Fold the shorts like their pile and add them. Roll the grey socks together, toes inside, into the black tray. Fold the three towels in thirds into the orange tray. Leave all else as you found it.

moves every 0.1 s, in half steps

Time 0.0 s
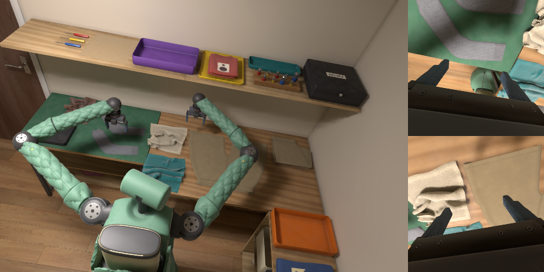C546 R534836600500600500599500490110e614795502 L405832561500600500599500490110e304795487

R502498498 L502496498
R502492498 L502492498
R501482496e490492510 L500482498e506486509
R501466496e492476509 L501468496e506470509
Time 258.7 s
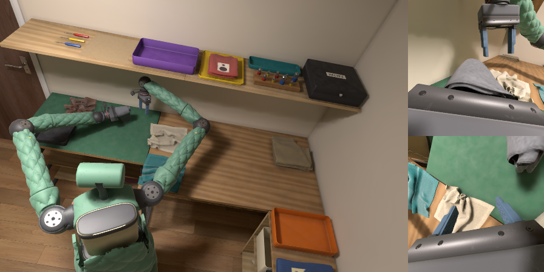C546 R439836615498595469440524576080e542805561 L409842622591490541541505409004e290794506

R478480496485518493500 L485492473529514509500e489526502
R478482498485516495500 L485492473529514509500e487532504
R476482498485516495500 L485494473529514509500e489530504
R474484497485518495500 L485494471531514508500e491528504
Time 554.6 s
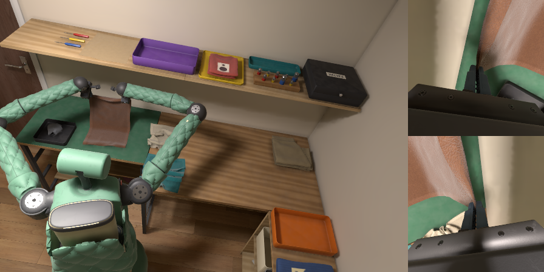C546 R413818622501585553501447585004e529759542 L348818623500585552498552415004e255790510

R498542542490500500500e473528534 L500542543492500499500
R498544542490500500500e471530533 L500544543490500498500
R498542544490500500500e469530533 L498544544490500500500
R500542545490500500500e469530533 L500542545490500500500
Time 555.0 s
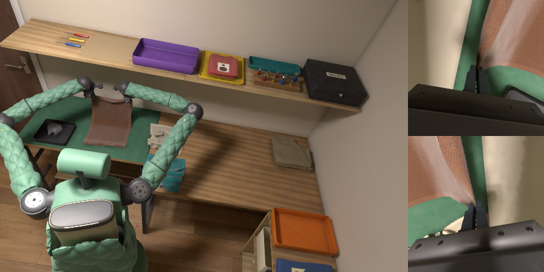C546 R413827631501589547502453589004e525764547 L349827632501588547498547412004e260795516

R500542545492500500500e467530535 L500544545490500500500
R500544543492500500500e467532535 L500542543492500500500
R500544543490500500500e465534534 L498542544492500500500
R498542544490500500500e463538536 L500542543490500500500
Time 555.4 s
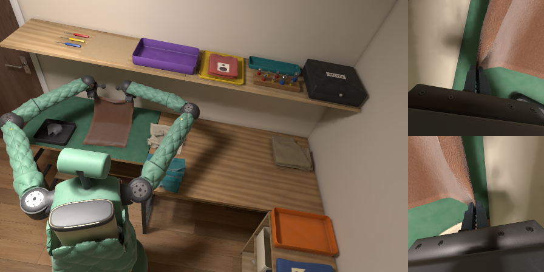C546 R414837641501592540502460592004e520769552 L349837642501592540498540408004e268799523

R499538540492500500500e464532532 L499540538492498500500
R500530533494500501500 L500532533494500501500
R500520520496500499500 L498520520496500499500
R498510510496500499500 L498510510496500499500
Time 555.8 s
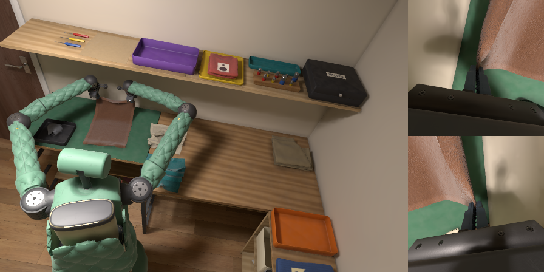C546 R414845649500594535502465594004e516774556 L349845650500594535499535406004e274803527

R499502504 L497502504
hold
hold
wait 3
R496496497 L498496498
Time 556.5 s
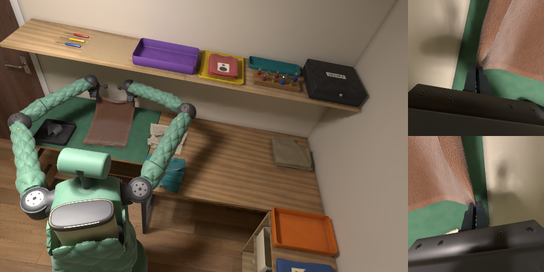C546 R414846650500594534502466594004e515775557 L349846651500594534498534406004e275804528

hold
hold
hold
R498488489 L498490491
